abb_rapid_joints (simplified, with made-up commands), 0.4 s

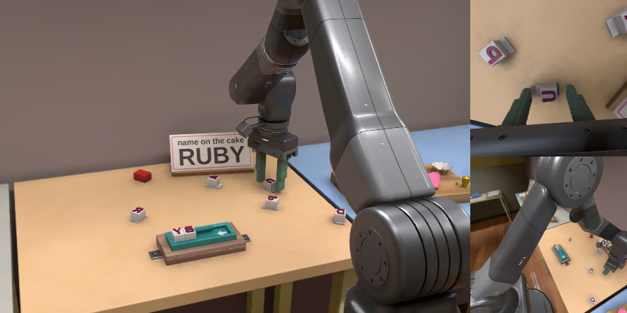R joints -2 54 73 0 53 65, 638 -40 23, 0 0 -100, 89 46 0, 49. Torso joints 479. Base. Camera -435 397 587, 87 -28 -40, -30 -95 3
MoveAbsJ [-2.5,53.7,73.1,0.0,53.3,65.4], v10, fine, tool0;
g_MoveTo 48.8;
Set_torso [478.7];
Set_base [0.0,0.0,0.0];

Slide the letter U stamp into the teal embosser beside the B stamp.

MoveAbsJ [-2.4,53.7,73.0,0.1,53.3,65.3], v10, fine, tool0;
g_MoveTo 2.7;
Set_base [-0.1,0.0,0.0];
